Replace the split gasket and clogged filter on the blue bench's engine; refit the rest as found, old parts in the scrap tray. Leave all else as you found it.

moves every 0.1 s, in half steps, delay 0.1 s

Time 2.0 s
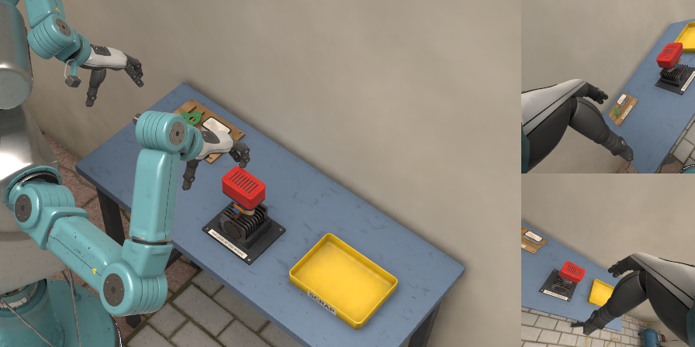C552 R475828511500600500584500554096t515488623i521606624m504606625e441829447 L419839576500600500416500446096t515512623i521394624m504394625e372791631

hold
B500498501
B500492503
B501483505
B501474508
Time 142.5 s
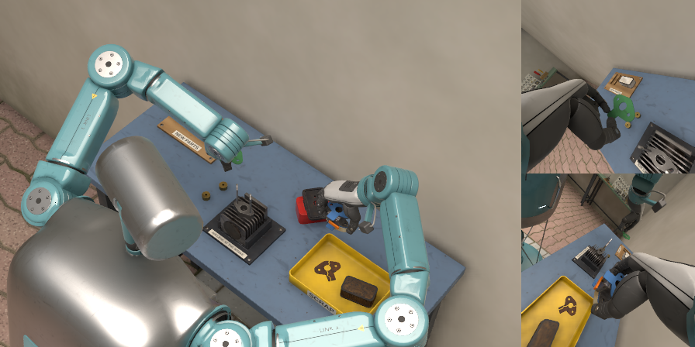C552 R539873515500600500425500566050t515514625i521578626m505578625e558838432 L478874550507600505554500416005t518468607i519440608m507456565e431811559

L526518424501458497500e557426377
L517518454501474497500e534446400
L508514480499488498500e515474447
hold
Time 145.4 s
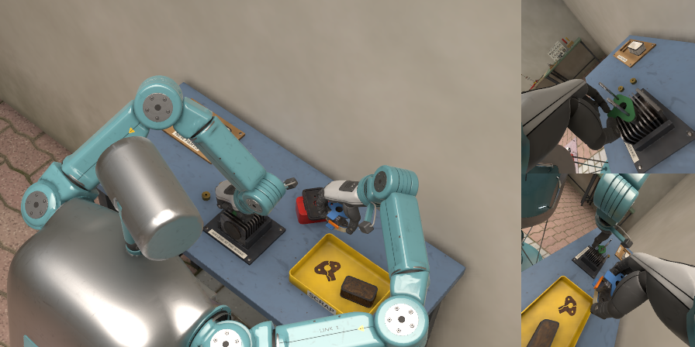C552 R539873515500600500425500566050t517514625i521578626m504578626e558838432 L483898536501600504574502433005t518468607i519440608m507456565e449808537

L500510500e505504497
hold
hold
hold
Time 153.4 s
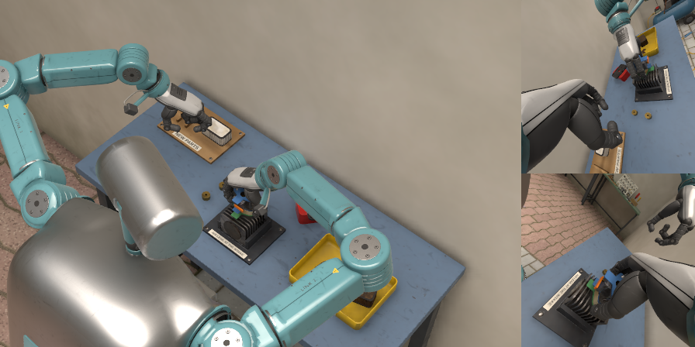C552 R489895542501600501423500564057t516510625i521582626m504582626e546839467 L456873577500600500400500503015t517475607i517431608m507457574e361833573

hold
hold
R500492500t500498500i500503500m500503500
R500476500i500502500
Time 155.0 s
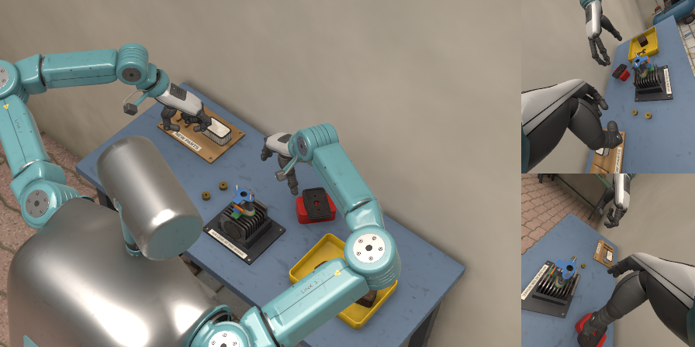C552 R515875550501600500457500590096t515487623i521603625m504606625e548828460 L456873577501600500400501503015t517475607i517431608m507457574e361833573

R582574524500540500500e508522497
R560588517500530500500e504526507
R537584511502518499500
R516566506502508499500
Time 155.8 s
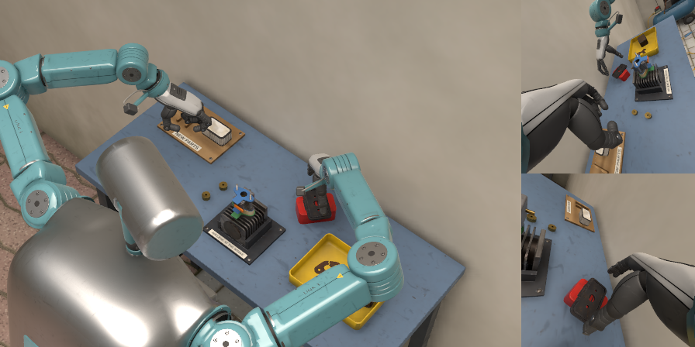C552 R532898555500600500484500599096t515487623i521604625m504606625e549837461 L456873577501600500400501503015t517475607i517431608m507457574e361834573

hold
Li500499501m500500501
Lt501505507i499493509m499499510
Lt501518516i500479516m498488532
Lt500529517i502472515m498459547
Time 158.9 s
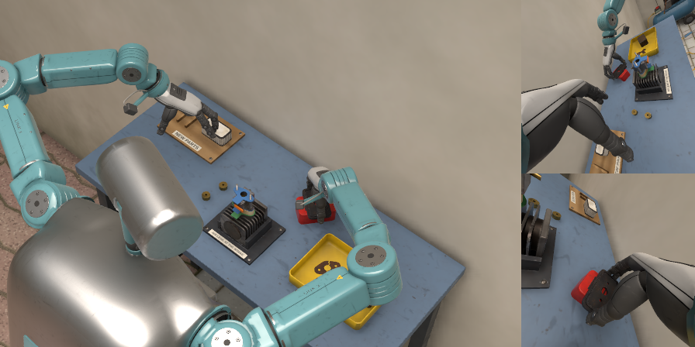C552 R532909554500600501484500599086t516498625i521599626m504598625e550842462 L456873577500600500400500503096t515513623i521394624m504394625e361833573

hold
R500482500
R500460500
R494432499
R486412497500498500500
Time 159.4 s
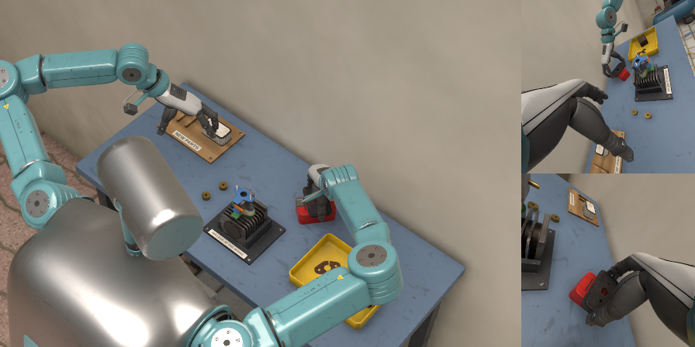C552 R532904554500600500484500599086t515498625i521599626m504598625e550838461 L456873577500600500400500503096t515513623i521394624m504394625e361833573

R471396493500496500500e494446487
R455388487500492500500e489438488
R432396481500480500500e487446495
R413412475498466501500e490466500
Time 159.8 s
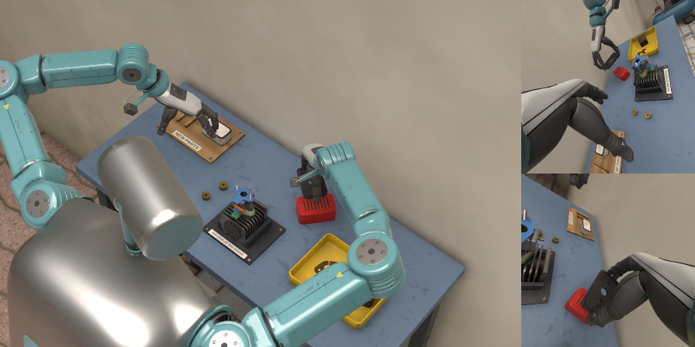C552 R526885553500600501481499598086t515498625i521599626m504598625e549829459 L456873577500600500400500503096t515513623i521394624m504394625e361834573

R398436470498452501500e487482506
R389458469500444500500e490496517
R389486469500440500500e489510527
R400508471501442502500e490520531
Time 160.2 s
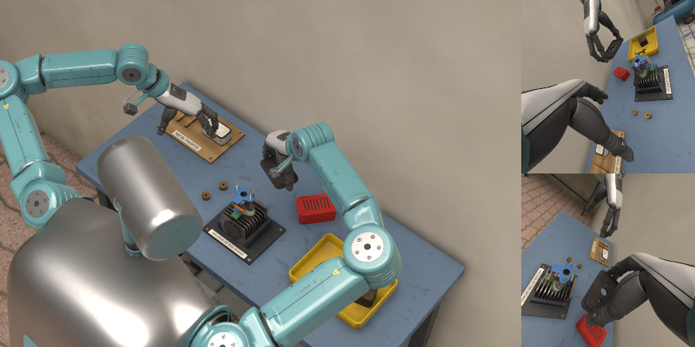C552 R502870546501600501446500584086t515498625i521599626m504598625e546825462 L456873577500600500400500503096t515513623i521394624m504394625e361833573

R428524479501456502500
R461530488499474503500
R485522496498490501500
hold
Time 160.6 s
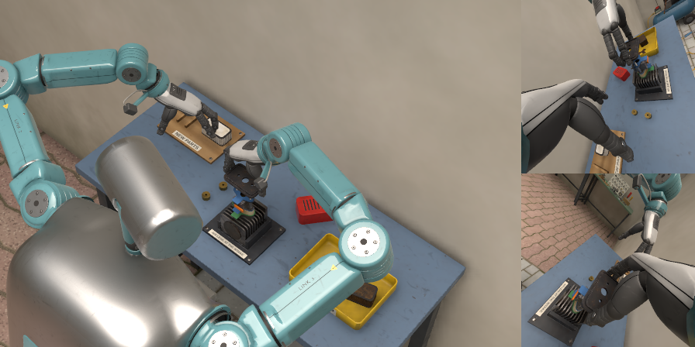C552 R489874542500600501426499567086t515498625i521599626m504598625e545829466 L456873577500600500400500503096t515513623i521394624m504394625e361833572

Rt498513501m501492500
R500500500
R500502500
R502514499499500506500
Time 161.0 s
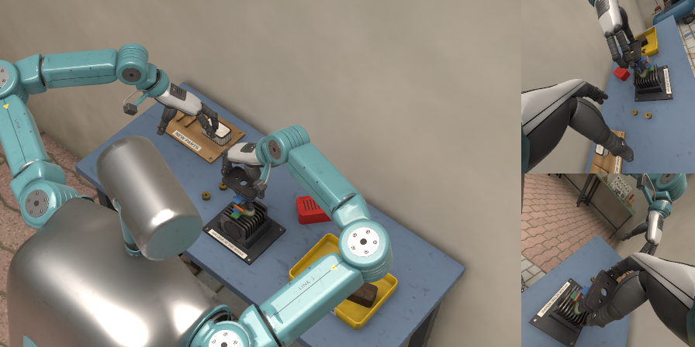C552 R489875542500600501425499566086t514498625i521599626m504598625e545829466 L456873577500600500400500503096t515513623i521394624m504394625e361833572

R503524501497500509500
R503522501
R500516500498500504500
R499512498
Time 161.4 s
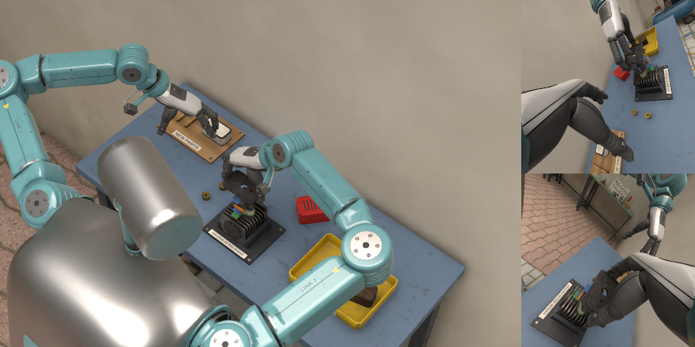C552 R489879542496600499425497566086t514498624i521599626m504598625e546834466 L456873577500600500400500503096t515513623i521394624m504394625e361833572

R500512500
hold
Rt501513501
R500500500
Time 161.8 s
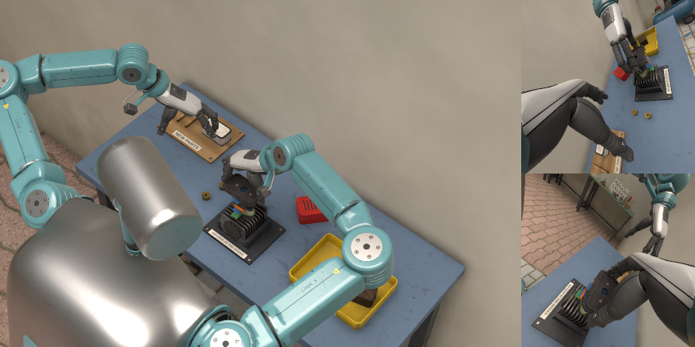C552 R489881542495600499425497566086t514498624i521599626m504598625e546835466 L456873577500600500400500503096t515513623i521394624m504394625e361833572

hold
hold
R500506500
R500512500
R500514500
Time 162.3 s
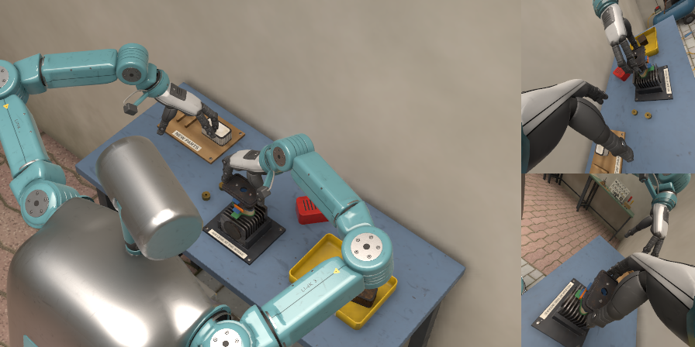C552 R489881542495600499425497566086t515498624i521599626m504598625e546835466 L456873577500600500400500503096t515513623i521394624m504394625e361833572

R500512500
hold
hold
hold
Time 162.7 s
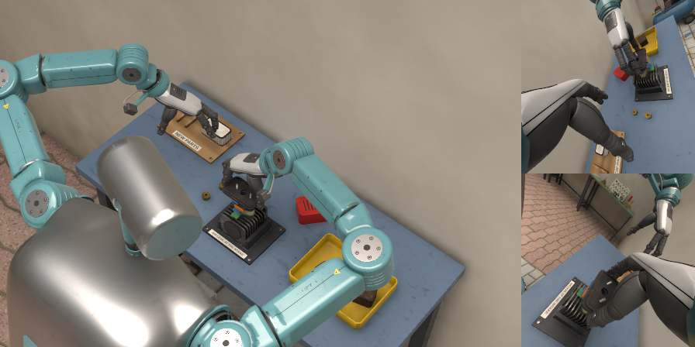C552 R489884542495600499425497566086t515498624i521599626m504598625e546836466 L456873577500600500400500503096t515513623i521394624m504394625e361833572

Rt500506501i500498501m500496501 L514486495t500494502i500505502m500505500
Rt500499500i500499500m500499500 L530478491t500489502i500511502m500511500
Ri500501500m500501500 L556498486501500502500t500489501i500512501m500512500e552470513
Rt500499500i500502499m500502499e500496500 L574534484t500488500i500511500m500512500e567472517
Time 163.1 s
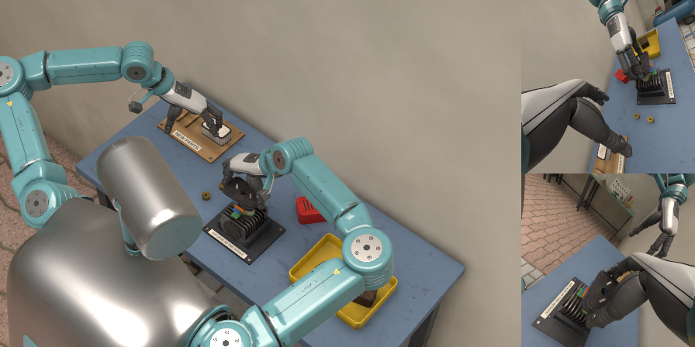C552 R489883542495600499425497566088t515495624i521598627m504598625e546836466 L463871575500600500400500503084t516503625i521404626m504403625e367829574

Rt500499500i500503499m500503500 L572576485t500490499i500509499m500512500e569494521
R500498500t500501500m500501500 L557606488t500489500i500510500m500512500e560512520
R500488500t500495500i500504499m500505500 L536620493t500487500i500511500m500512500
R501476502i500507498m500504500 L521618495t500487500i500512500m500512500
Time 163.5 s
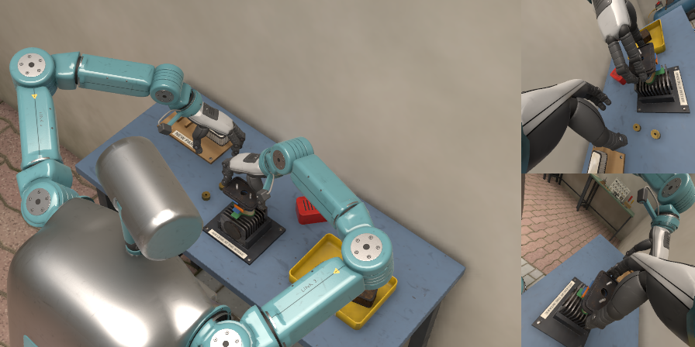C552 R489883542495600499425497566090t515494624i521599626m504601625e546835466 L474888573499600500400499503062t516492624i521415626m504416625e378829577

R501466502t501495499 L509594496t500489500i500511500m500511500
R501464497 L502564496t500492500i500505500m500505500
R512470485 L500532500t500498500i500505500m500504500
R529478471502500499500i500499500 L500512500t500498500
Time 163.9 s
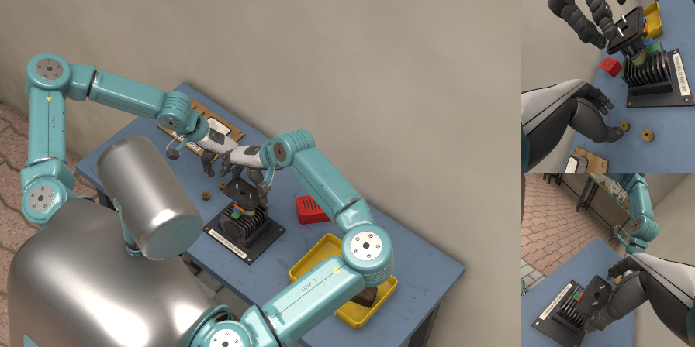C552 R489876541495600499425497566096t515489623i521605624m504604625e546833466 L476906572500600500400500503038t515480625i521426626m504427625e384836580

R551488451e530492441 Li500503499
R568492432501500497500 Lt500494499i500505499m500503499e502492499
R577496421 Lt500499500i500501500m500500499
R581500416 Li500499501m500499500
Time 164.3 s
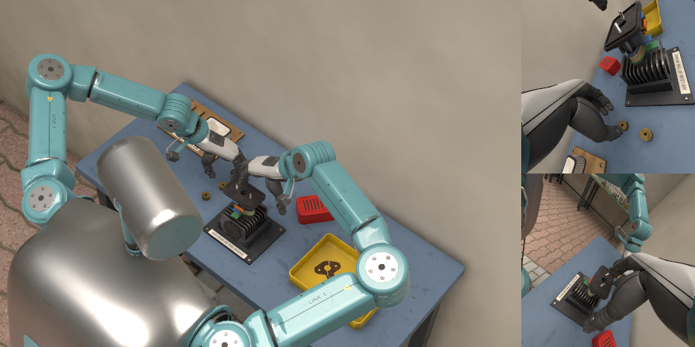C552 R503874528497600500425497566096t515489623i521604624m504604625e554832449 L476906572500600500400500503031t516476624i521431625m504430625e384835580

R583504415499500498500
R585502416499500496500 Li500499500
R585504416e511518403
R584504417e504516406
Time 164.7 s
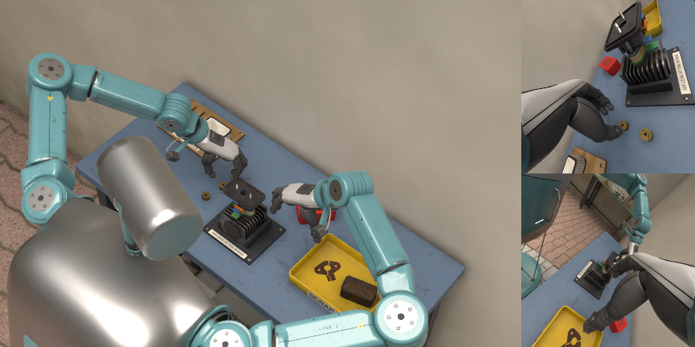C552 R521874509498600500425498566096t515489623i521604624m504604625e558837427 L476906572500600500400500503034t515478624i521429625m504428625e384836580

R579506420499498498500e498518412
R572506427e494518424
R557504445501500497500e493512447
R537502463
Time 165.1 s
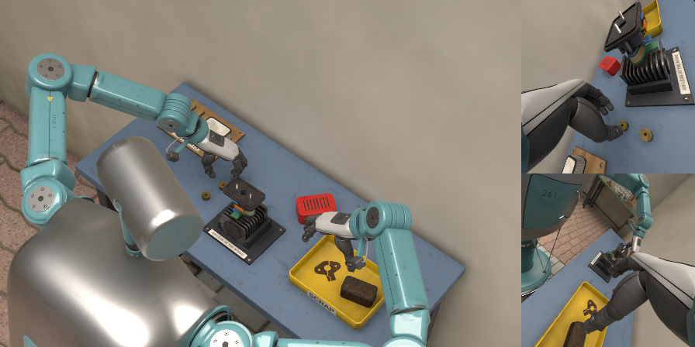C552 R535875495499600501425499566096t515489623i521604624m504604625e558840414 L476906572500600500400500503034t515478624i521429625m504428625e384836580

R518502480499500498500
hold
R501500502
hold
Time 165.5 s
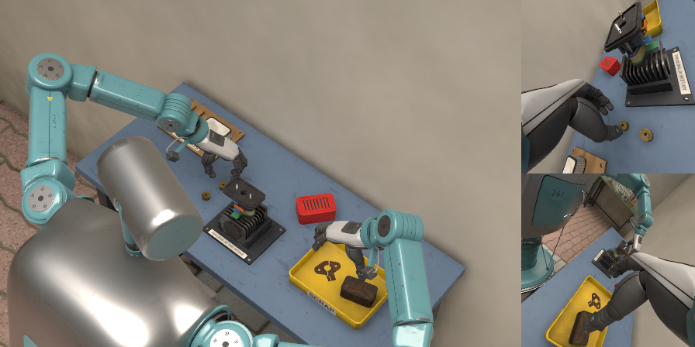C552 R538876492500600501425499566096t515489623i521604624m504604625e557842409 L476906572500600500400500503034t515478624i521429625m504428625e384835580

hold
hold
L498502501
L498512501
L498522501
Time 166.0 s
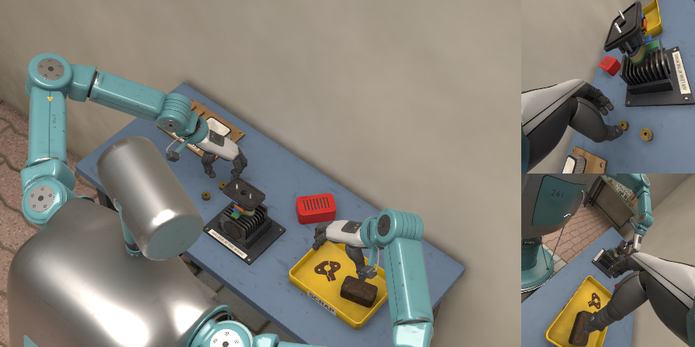C552 R538876492500600500425499566096t515489623i521604624m504604625e557842409 L476906572500600501400500503034t515478624i521429625m504428625e384836580

L498532501
L498538501t500497500i500503500m500503500
L500540500i500502500m500501500
L500536500t500492498i500505499m500502499
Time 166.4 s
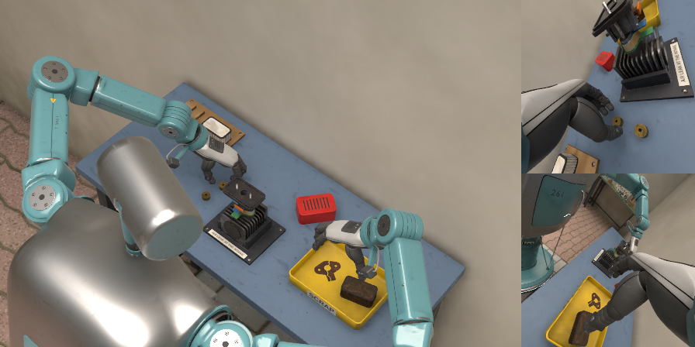C552 R538876492500600500425500566096t515489623i521604624m504604625e557842409 L476913573500600500400500503032t515477624i521430625m504430625e385838581

L500522500t500499500i500501500m500501500
Lt500496499i500503499m500502499
Lt500502500i500499500m500499500
Lt500497500i500502500m500501500
Li500502501m500503501
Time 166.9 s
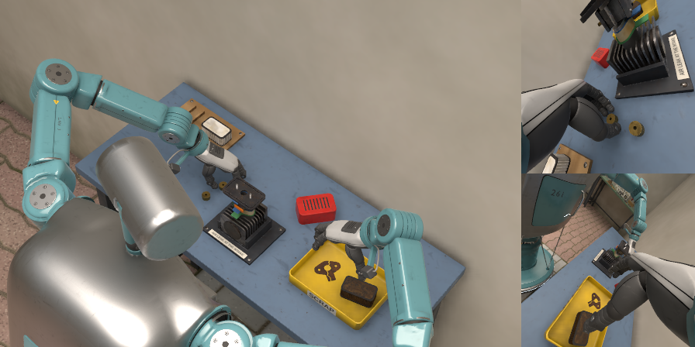C552 R538876492500600500425499566096t515489623i521604624m504604625e557841409 L476917573500600501400500503026t515473624i521433625m504431625e386841581

Lt500498501
Lt500498500i500504500m500504500
Lt500497501i500506500m500505500
Lt500496500m500505500
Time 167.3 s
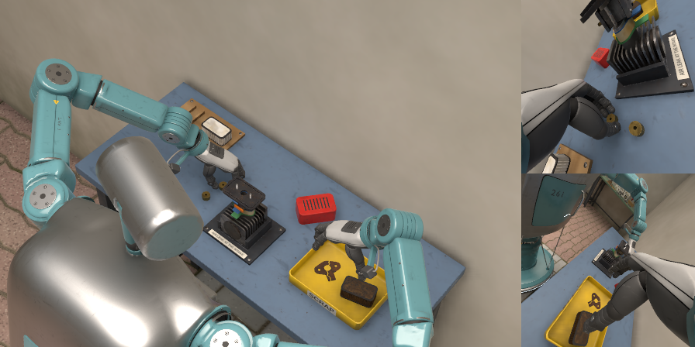C552 R538876492500600500425499566096t515489623i521604624m504604625e557842409 L476917573500600500400500503018t516470624i521437625m504436625e386841581

Li500505500m500505500
Lt499500500i500501500m500505500
Lt500496499i500503499m500501499
Lt500491498i500505498m500501499
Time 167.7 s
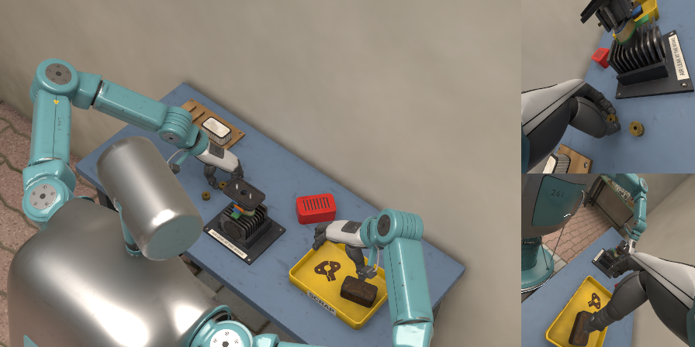C552 R538876492500600500425499566096t515489623i521604624m504604625e557842409 L476917573500600500400500503015t515470625i521440626m504439626e386841581

Lt501490497
Lt500492498i499504499
hold
Lm500503499
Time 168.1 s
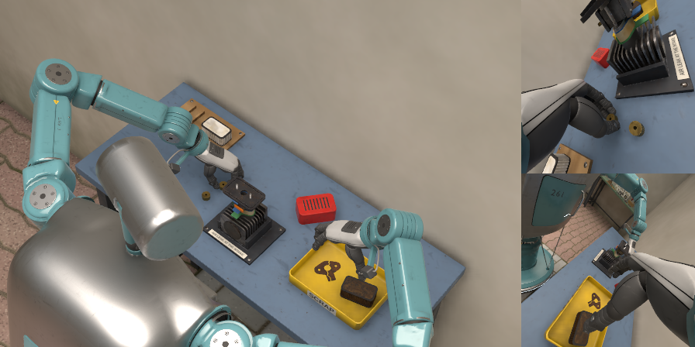C552 R538876492500600500425499566096t515489623i521604624m504604625e557842409 L476917573500600500400500503014t515468624i521440626m504438626e386841581

Li500505498
hold
L500490500t501493498
L500472500
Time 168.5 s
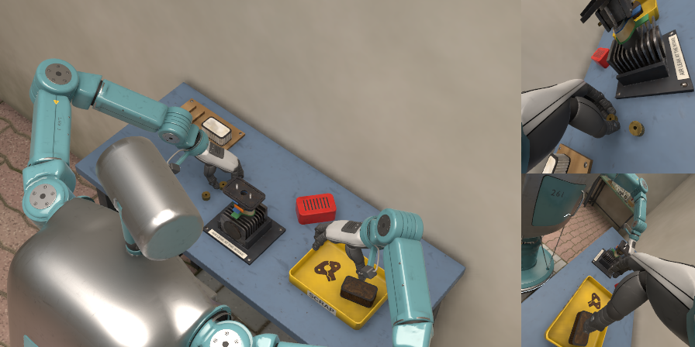C552 R538876492500600500425499566096t515489623i521604624m504604625e557842409 L476917573500600500400500503013t515468624i521440625m504438625e386841581

L502444499e487472495
L503414493e487462492
L505392487t501492498e488452489
L511380478i499505499e495448486
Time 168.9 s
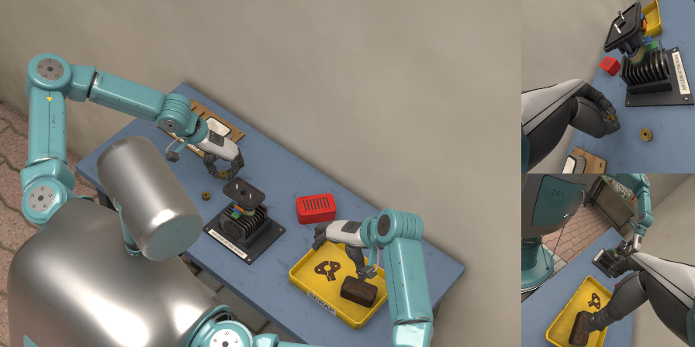C552 R538876492500600500425499566096t515489623i521604624m504604625e557841409 L476903572500600501400500503013t516468624i521440625m504438625e384836580

L517378464500490500500e508438483
L524392450498468501500e521430478
L527410448498446501500t500491498i500506498
L523440453500428500500
